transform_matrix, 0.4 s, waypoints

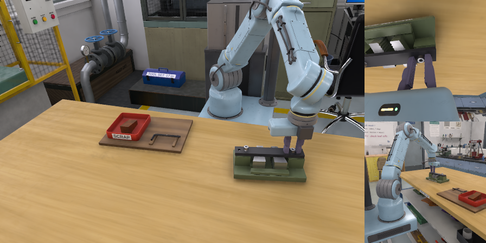R 511 290 76, 0 0 -100, -29 96 0, 20. Camera 1150 225 549, -78 -32 -53, -34 94 -7
matrix: -0.957 -0.290 0.003 0.511 -0.290 0.957 0.002 0.290 -0.004 0.001 -1.000 0.076; gripper: 0.020

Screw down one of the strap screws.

matrix: -0.355 -0.935 0.007 0.504 -0.935 0.355 0.008 0.285 -0.010 -0.003 -1.000 0.076
